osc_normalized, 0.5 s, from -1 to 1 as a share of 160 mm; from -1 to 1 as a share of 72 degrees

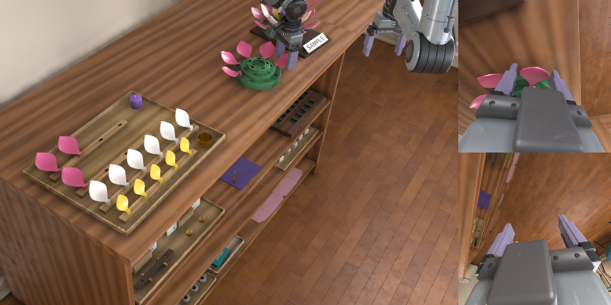R 273 -296 176, 0 0 -100, 0 -100 0, 94. L 432 -37 44, 0 -1 -100, -96 -29 0, 67. Base. Camera -1084 437 1071, 71 -14 -69, -14 -99 6

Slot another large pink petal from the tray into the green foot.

[0.000, 0.000, 0.000, 0.000, 0.000, 0.000, -1.00, -0.170, 0.319, 0.200, 0.008, -0.001, 0.122, -0.43, 0.000, 0.000, 0.000]
